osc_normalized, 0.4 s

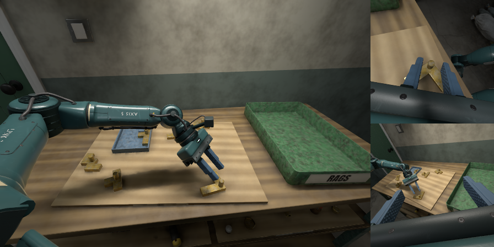R 447 -311 411, 43 85 -30, 89 -46 -4, 110. L 435 74 83, -9 -74 -66, -99 12 0, 34. Base. Head 23 35. Camera 110 35 467, 76 33 -57, 39 -92 0

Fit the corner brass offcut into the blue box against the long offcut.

[0.000, 0.000, 0.000, 0.000, 0.000, 0.000, -1.00, -0.008, -0.103, -0.158, 0.002, 0.000, -0.014, 0.52, 0.000, 0.000, 0.000, 0.000, 0.000]
